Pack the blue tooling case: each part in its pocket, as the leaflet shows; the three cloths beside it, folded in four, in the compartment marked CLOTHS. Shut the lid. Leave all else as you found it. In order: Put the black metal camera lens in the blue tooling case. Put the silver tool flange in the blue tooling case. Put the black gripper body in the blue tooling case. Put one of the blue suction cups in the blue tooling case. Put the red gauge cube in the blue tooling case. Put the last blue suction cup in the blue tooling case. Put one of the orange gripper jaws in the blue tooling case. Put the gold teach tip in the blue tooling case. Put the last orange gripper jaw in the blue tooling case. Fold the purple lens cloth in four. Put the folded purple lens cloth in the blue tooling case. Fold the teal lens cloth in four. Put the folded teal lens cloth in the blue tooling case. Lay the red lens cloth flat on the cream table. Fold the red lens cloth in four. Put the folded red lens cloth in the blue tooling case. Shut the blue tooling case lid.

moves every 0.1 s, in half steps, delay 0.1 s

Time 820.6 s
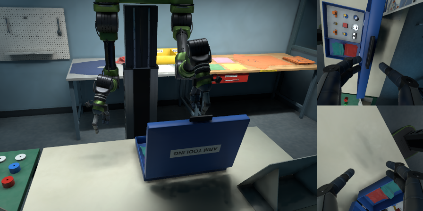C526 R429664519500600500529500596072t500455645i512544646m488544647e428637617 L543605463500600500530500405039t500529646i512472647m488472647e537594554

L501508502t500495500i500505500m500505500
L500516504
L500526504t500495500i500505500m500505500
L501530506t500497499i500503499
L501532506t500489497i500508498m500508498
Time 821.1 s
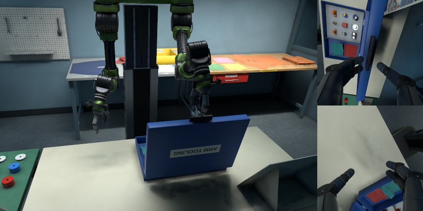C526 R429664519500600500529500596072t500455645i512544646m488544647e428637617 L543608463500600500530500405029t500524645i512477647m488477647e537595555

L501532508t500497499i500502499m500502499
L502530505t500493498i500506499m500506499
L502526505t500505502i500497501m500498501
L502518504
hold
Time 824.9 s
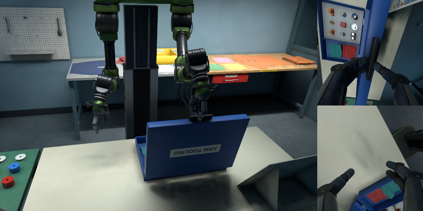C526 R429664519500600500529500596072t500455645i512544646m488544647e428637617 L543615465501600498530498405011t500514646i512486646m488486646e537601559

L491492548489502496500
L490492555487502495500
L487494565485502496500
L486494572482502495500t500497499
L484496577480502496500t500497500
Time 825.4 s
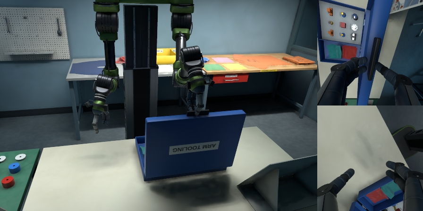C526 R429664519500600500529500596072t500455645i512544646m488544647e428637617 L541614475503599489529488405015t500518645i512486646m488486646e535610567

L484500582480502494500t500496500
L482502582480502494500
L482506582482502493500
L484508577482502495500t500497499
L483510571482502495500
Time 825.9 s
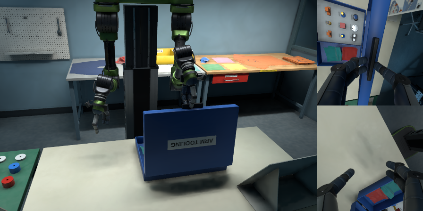C526 R429664519500600500529500596072t500455645i512544646m488544647e428637617 L538614492508596473527472408012t500515646i512485646m488486646e533623584

L487512563485502496500
L489510549488500497500
L494506531
L499502513497500499500t500499500
hold
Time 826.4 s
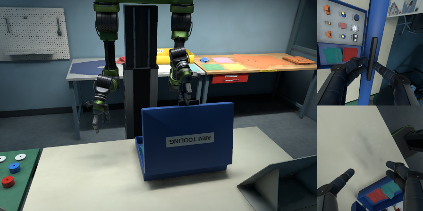C526 R429664519500600500529500596072t500455645i512544646m488544647e428637617 L535616502510593464525463411011t500514645i512485646m488486646e532631599

Lt500500499
Lt500501500
L500498504
L498500514497500499500
L494504527493500499500
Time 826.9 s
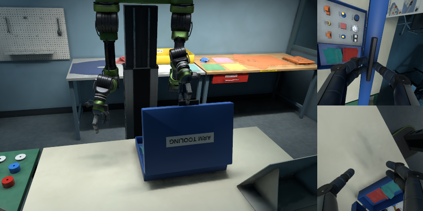C526 R429664519500600500529500596072t500455645i512544646m488544647e428637617 L535616502510593464525463411012t500515645i512485646m488486646e532631600

L490510542488500497500
L489516553485502496500
L485522566482502495500
L484526573480502496500
L484532577480502494500
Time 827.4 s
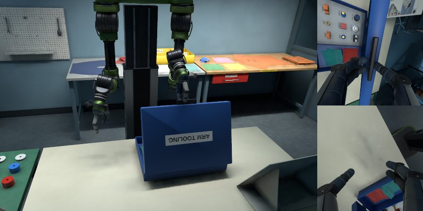C526 R429664519500600500529500596072t500455645i512544646m488544647e428637617 L533619511512589456523454414013t500516646i512485646m488486646e533635612

L485536579478502495500
L483542580478502495500
L483546580476502495500
L484548577475502494500
L485552575475502494500
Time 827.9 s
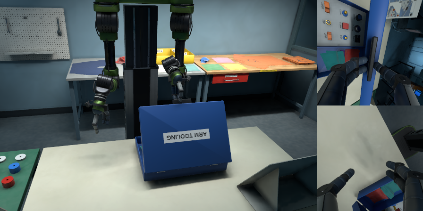C526 R429664519500600500529500596072t500455645i512544646m488544647e428637617 L530627527515580442520440423013t500515645i512485646m488486646e539637642

L483556571477502493500
L484560568478504495500
L485560566478504495500
L487564563476504495500
L486566561476502495500
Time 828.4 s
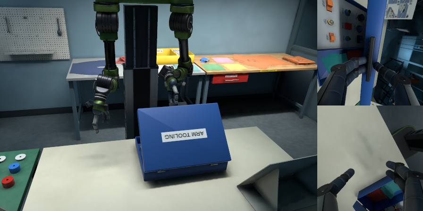C526 R429664519500600500529500596072t500455645i512544646m488544647e428637617 L527639541517568429516427434013t500515645i512485646m488486646e553630666

L487568559475502494500
L487570554475502494500
L487572550475502494500
L488574547476502495500m500501500
L489574544476500495500
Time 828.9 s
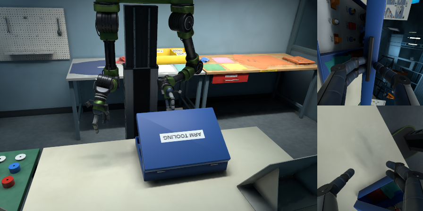C526 R429664519500600500529500596072t500455645i512544646m488544647e428637617 L524654553519554418511416448013t500515645i512485646m488485646e570623669

L492574541476500495500i500501500
L492574536476500495500m500501500
L492572530479500496500
L493570527480500496500
L493566523483500497500m500502500
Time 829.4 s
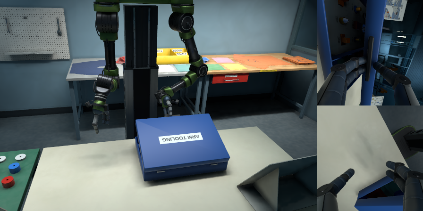C526 R429664519500600500529500596072t500455645i512544646m488544647e428637617 L522670560520538410508407463013t500515645i512485647m488485647e576625657

L494562520483500497500i500502500
L494556516485498496500
L498554514485498496500
L497550512488500497500
L498546510488500499500
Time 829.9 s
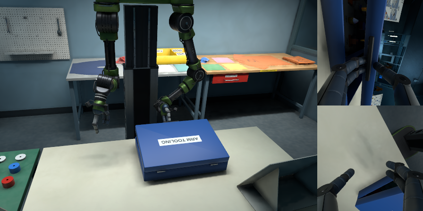C526 R429664519500600500529500596072t500455645i512544646m488544647e428637617 L521682564521525406506403475013t500515645i512485647m488485647e570630648

L497542508490500498500m500502499
L499538507490500498500
L498532505492500497500i500502499
L500524504495500498500t500501500
L499514503
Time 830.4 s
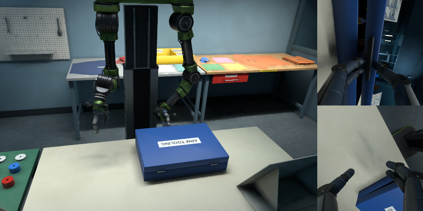C526 R429664519500600500529500596072t500455645i512544646m488544647e428637617 L521691565521518404504402483012t500515645i512486647m488486647e562633643

hold
Lm500502499
hold
Lt500501501
hold
L499502503498500501500
L499508503497500499500
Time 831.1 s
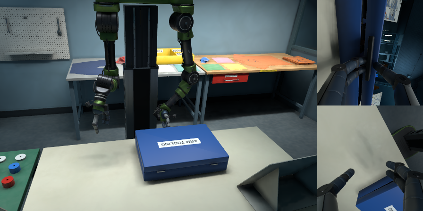C526 R429664519500600500529500596072t500455645i512544646m488544647e428637617 L521692566521517404504402483012t500515645i512486647m488486647e560634643

L499512503496500500500
L499514503i500502499
L498514501496498500500
L500512500
L500510500497500499500
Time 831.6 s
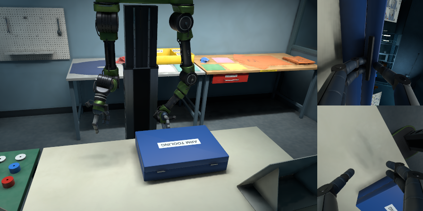C526 R429664519500600500529500596072t500455645i512544646m488544647e428637617 L521695566522514403504401486012t500515646i512486646m488486647e555635641

L500510500497500499500m500502499
L500510500t500501500i500501500m500501500
Li500499501m500499501
hold
hold
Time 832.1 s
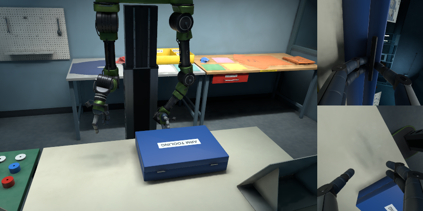C526 R429664519500600500529500596072t500455645i512544646m488544647e428637617 L521696566522512403503401488013t500517646i512487646m488487647e553636640

Lt500498500
hold
L501500502t500502500i500496500m500496500
L502498504t500511499i500488500m500488500
L501498506t500513499
L500496509t500509500
L498496510502500499500t500502500
L499494512
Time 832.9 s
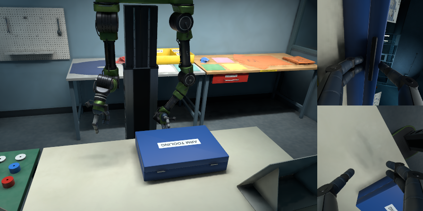C526 R429664519500600500529500596072t500455645i512544646m488544647e428637617 L521696567522513403503401487036t500528645i512475647m488475647e554635640

L499494512
L498494516503500501500t500499500
L497494523
L495492528505500502500
L494488531507500501500
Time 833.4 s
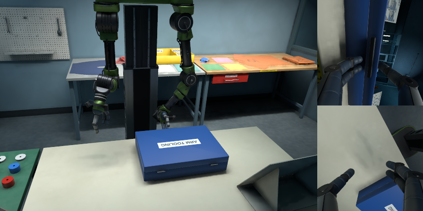C526 R429664519500600500529500596072t500455645i512544646m488544647e428637617 L521695569522515404503401486036t500527645i512474647m488474647e557635639

L496478530510500502500
L499468527512500503500
L499472518510500502500
hold
hold
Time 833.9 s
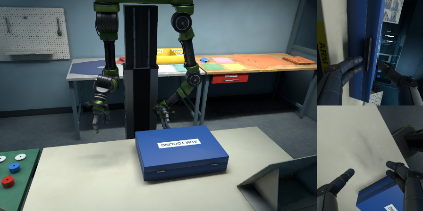C526 R429664519500600500529500596072t500455645i512544646m488544647e428637617 L520691575521522405505402479036t500527645i512474647m488474647e565633634

hold
hold
hold
L501480508507498501500t500504500i500496500m500496500
L502460514515498504500t500512500i500488500m500488500
L505444515520498506500t500520500i500480500m500480500
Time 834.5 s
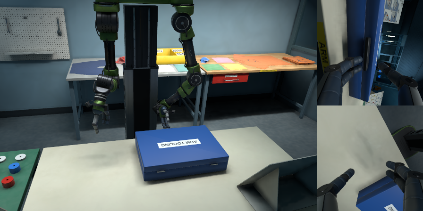C526 R429664519500600500529500596072t500455645i512544646m488544647e428637617 L520690575522523405505403477037t500528645i512473647m488473647e567632634

L506440513522498505500t500525500i500475500m500475500
L508438508525498506500t500524500i500475500m500475500
L509438505527496507500m500484499
L509436500529496507500i500492499m500492499
L510434498532496508500
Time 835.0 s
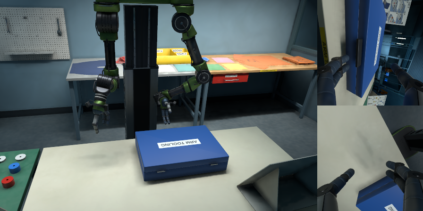C526 R429664519500600500529500596072t500455645i512544646m488544647e428637617 L521678578522541411510409460100t500559646i512442648m488442647e580626632

L511434495532496508500
L513434494533496509500
L513438494530496508500
L511444495526498508500
L506456495520498506500
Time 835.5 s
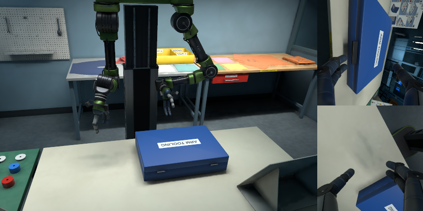C526 R429664519500600500529500596072t500455645i512544646m488544647e428637617 L524664577522564426518423438105t500562646i512440647m488440647e591619643

L505468496513498505500
L502480499
L500490500503500501500
hold
hold
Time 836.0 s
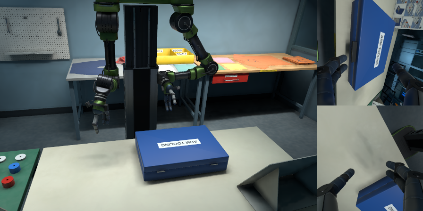C526 R429664519500600500529500596072t500455645i512544647m488544647e428637617 L525659576520571432520429432105t500562646i512440647m488440647e592618648

L501500502
hold
hold
hold
hold
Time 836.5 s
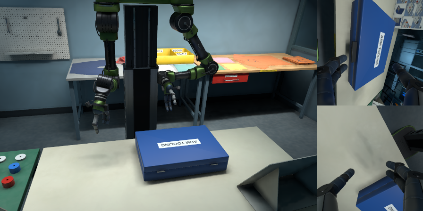C526 R429664519500600500529500596072t500455645i512544647m488544647e428637617 L525659576520571432520429432105t500562646i512440647m488440647e592617649

hold
hold
hold
hold
hold
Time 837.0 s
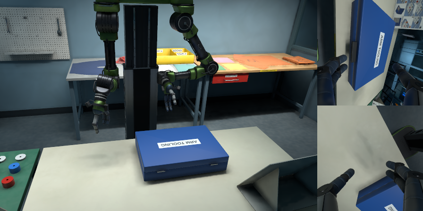C526 R429664519500600500529500596072t500455645i512544646m488544647e428637617 L525659576520571432520429432105t500562646i512440647m488440647e592617649

done
